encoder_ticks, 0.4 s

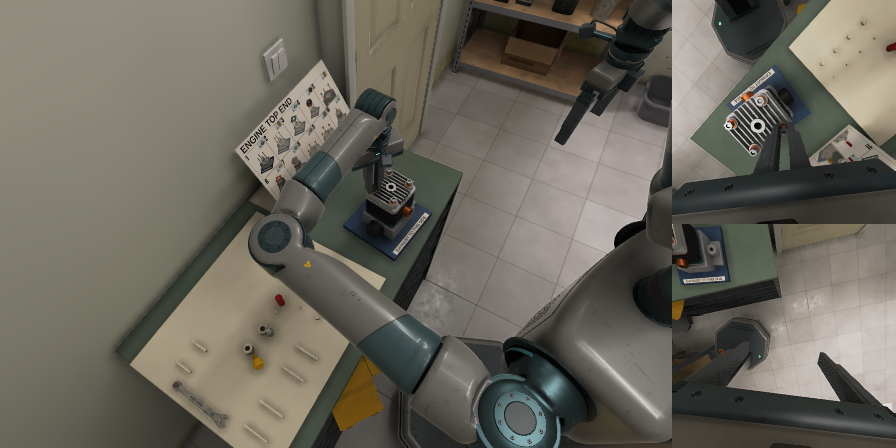R joints 159 -16 130 133 35 51 109, 354 -401 327, 0 0 -100, 0 -100 0, 128. L joints 90 16 -82 92 -90 98 -120, 607 9 190, 0 0 -100, 29 96 0, 13. Torso joints 740. Base. Camera 168 412 988, 44 -27 -86, -62 -78 -6
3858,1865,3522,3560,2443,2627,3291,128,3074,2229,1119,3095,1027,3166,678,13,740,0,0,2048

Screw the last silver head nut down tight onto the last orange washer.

3858,1865,3521,3561,2443,2627,3291,128,3074,2229,1119,3097,1028,3166,668,24,740,0,0,2048
